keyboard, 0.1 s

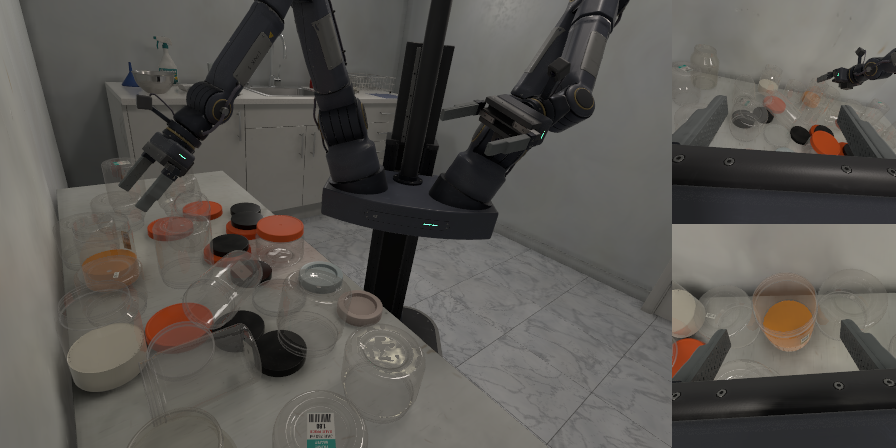R -354 277 618, -52 71 -47, -65 2 76, 110. L 233 101 599, -91 17 -38, -42 -25 87, 110. Camera 449, 4 44 90, 100 -9 0

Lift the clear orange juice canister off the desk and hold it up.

R> a2 f2 s2 L> s1
